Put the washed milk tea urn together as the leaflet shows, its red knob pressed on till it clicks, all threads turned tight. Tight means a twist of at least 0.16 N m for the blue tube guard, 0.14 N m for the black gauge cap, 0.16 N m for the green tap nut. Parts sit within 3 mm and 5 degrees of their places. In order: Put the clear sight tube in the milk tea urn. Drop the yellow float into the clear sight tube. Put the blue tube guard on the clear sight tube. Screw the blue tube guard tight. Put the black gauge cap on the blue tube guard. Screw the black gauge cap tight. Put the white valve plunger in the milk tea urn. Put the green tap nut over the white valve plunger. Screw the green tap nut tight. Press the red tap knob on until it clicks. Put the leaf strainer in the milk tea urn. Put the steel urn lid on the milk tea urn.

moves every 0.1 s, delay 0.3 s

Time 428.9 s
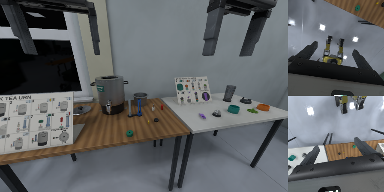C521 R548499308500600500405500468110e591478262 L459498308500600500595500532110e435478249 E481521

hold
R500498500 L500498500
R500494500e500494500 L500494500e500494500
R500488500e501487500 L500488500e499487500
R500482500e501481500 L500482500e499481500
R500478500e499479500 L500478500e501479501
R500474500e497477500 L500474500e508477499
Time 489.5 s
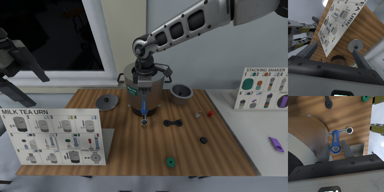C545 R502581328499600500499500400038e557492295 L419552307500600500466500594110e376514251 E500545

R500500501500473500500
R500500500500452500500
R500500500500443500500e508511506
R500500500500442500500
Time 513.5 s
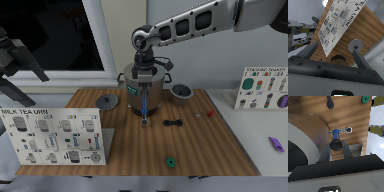C545 R502576329500600500503500400034e563498298 L419552307500600500466500594110e376513251 E500545

hold
hold
R500500500499498500500
R500500500500479500500
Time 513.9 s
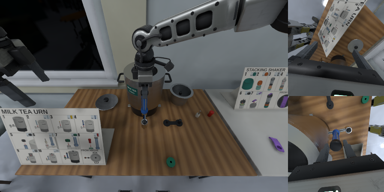C545 R502576328499600500503500400044e563498298 L419552307500600500466500594110e376513251 E500545

R500500500500456500500
R500500500500444499500
R500500500500441500500
R500500500500441500500
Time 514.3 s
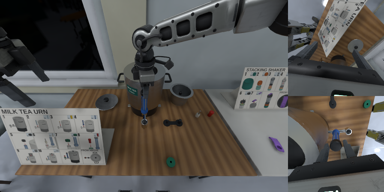C545 R502576328500600500534500406044e565500299 L419552307500600500466500594110e376513251 E500545

R500500500500441500500
R500500500500441500500
R500500501500441500500e502508503
R500500500500441500500
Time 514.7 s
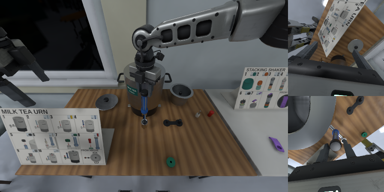C545 R502576328500600500595500467044e567506301 L419552307500600500466500594110e376513251 E500545

R499500500500441500500
R500501500500441500500
R500500500500441500500
R500500500500441500500
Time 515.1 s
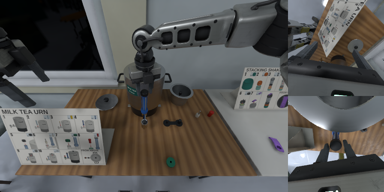C545 R502576328500600500585500553044e568510302 L419552307500600500466500594110e376513251 E500545

R500500500500441500500
R500500500500441500500e500504501
R500500500499441500500
R499500500500441500500
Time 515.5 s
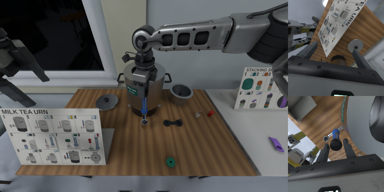C545 R502576329500600500512500599044e569514303 L419552307500600500466500594110e376513251 E500545

R500500500500442500500
R500500500500450500500
R500500500500461500477
R500500500500477500500
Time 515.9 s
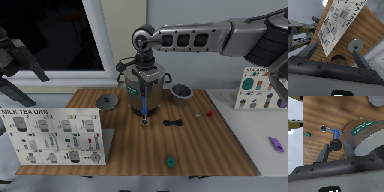C545 R502576329500600500431500572044e570516303 L419552307500600500466500594110e376513251 E500545

R500500500500491499500
hold
R500500500500502500500
R500500500500520500500
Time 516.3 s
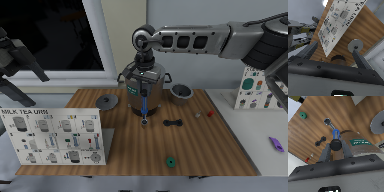C545 R502576329500600500409500541034e569518304 L419552307500600500466500594110e376513251 E500545

R500500500500543500500e499493499
R500500500500555500500
R500500500500557500500
R500500500500557500500
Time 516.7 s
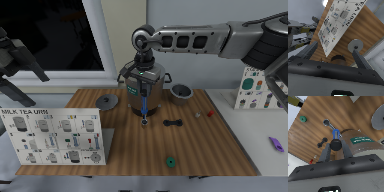C545 R502576329500600500426500568034e569517303 L419552307500600500466500594110e376513251 E500545

R501500500500557500500
R501500500501558500500e499491498
R501500500500558500500
R501500500500557500500
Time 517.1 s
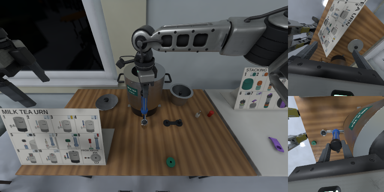C545 R502576329500600500503500600034e569514303 L419552307500600500466500594110e376514251 E500545

R500500500500557499500
R500500500500558499500e497489497
R501500500501558500500
R501500500501558500500
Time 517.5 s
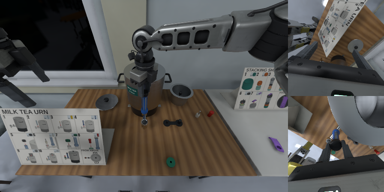C545 R502576329500600500571500571034e569512302 L419552307500600500466500594110e376514251 E500545

R501500500500558499500
R501500500500557499500
R501500500500557500500e495488496
R501500500500554499500
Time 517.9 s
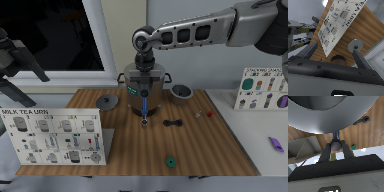C545 R502576329500600500598500480034e567507301 L419552307500600500466500594110e376514251 E500545

R501500500500549499500
R501500500500544500500
R501500499500540500500
R500500499500533500500
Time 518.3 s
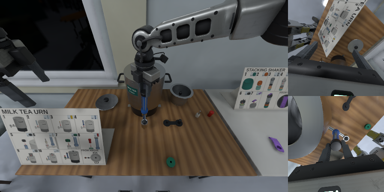C545 R502576329500600500556500417035e565502299 L419552307500600500466500594110e376513251 E500545

R500500499500527500500
R500500499500518500500
hold
hold
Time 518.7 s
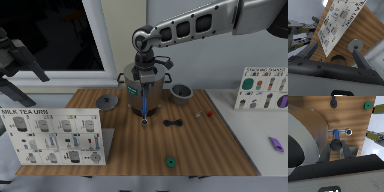C545 R502576329499600500511500401034e564499298 L419552307500600500466500594110e376513251 E500545

R500500500499502500512
hold
hold
hold
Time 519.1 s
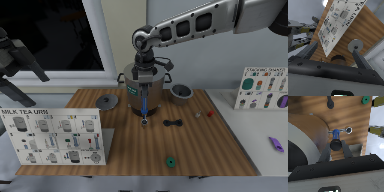C545 R502576329499600500504500400045e564499298 L419552307500600500466500594110e376513251 E500545

R500499500
R501490500500499499500
R502478500500497499484
R515472500501488498500
R533473501501477495500
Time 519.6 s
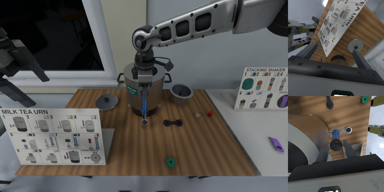C545 R502575328500600500503500400046e564498298 L419552307500600500466500594110e376513251 E500545

R549485503502469493500
R559500505503466492500
R562513507504464492500
R560520508505464492500e543508485
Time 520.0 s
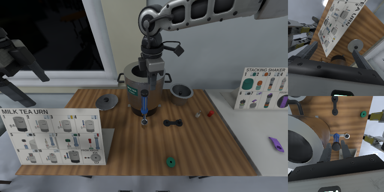C545 R515564329506600503533501406030e574494294 L419552307500600500466500594110e376513251 E500545

R556526509506464493500e543512483
R554528509506464494500e544517481
R552532509507464495500e546524478
R549535510508464497500e548536474
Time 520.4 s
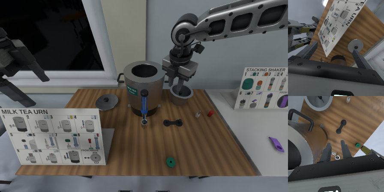C545 R541572333512598516577501437030e593498287 L419552307500600500466500594110e376513251 E500545

R546537511508464498500e549547468
R545538511509464499500e542547464
R542538510509465500500e533538462
R539537509508466501500e523530467
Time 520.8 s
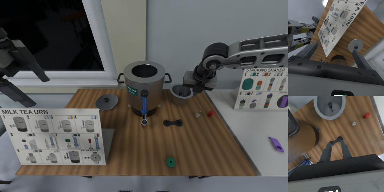C545 R563587337504595532599501486030e614513276 L419552307500600500466500594110e376514251 E500545

R533535509507469501500e514521477
R527531508506474502500
R524529506505477503500
R523527506505477503500e502521495 Le500500500
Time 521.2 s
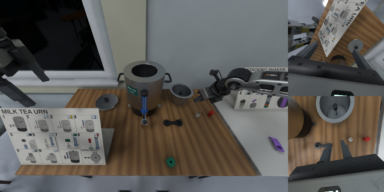C545 R578602340486591540595501530030e623525265 L419552307500600500466500594110e376514251 E500545

R522527506505477503500e500528497
R520528504505480503500e498527501
R513524503503488502500e496519505
R507517503
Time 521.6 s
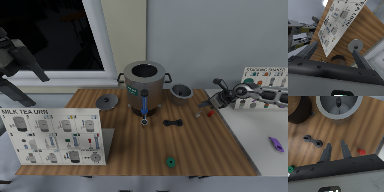C545 R590616344467586538576501565030e625536261 L419552307500600500466500594110e376513251 E500545

R503509501
hold
hold
hold
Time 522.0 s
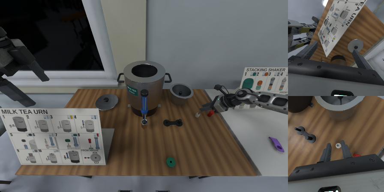C545 R594624345461585536569501572030e624542263 L419552307500600500466500594110e376513251 E500545

R499507501501499499500
R499515501501498499500
R499519501
R500518500500499500500
R500514500
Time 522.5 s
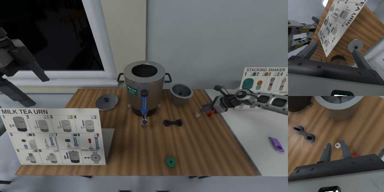C545 R594626345461585537568500573030e623543264 L419552307500600500466500594110e376513251 E500545

R500510500
R500506500
R500503500
hold
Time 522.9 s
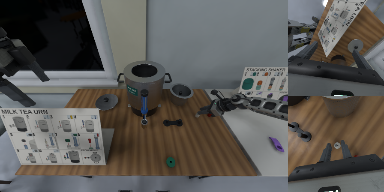C545 R594633345461585536567500574030e621547265 L419552307500600500466500594110e376513251 E500545

hold
R500500500500500500470
hold
hold
hold
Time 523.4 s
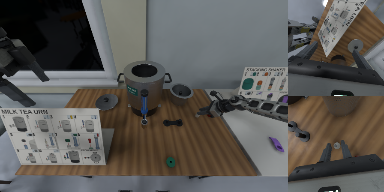C545 R594634345461585536567499574030e621547266 L419552307500600500466500594110e376513251 E500545

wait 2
R497489499
R492477497
R481468493500499500500
R469463489
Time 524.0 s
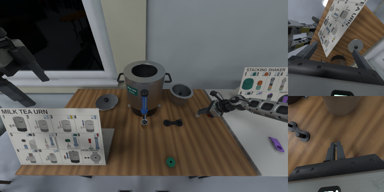C545 R594634345461585536567500574007e622546265 L419552307500600500466500594110e376513251 E500545

R460461486500498500500
R455461484500496500500
R451463482499496501500
R449466482499496501500e499486505
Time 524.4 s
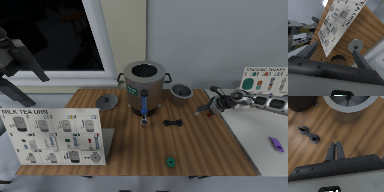C545 R584619341461585536567499575007e625538260 L419552307500600500466500594110e376513251 E500545

R447469482500496500500e496487510
R445472481500496500500
R444476480499496501500
R443480480499496501500
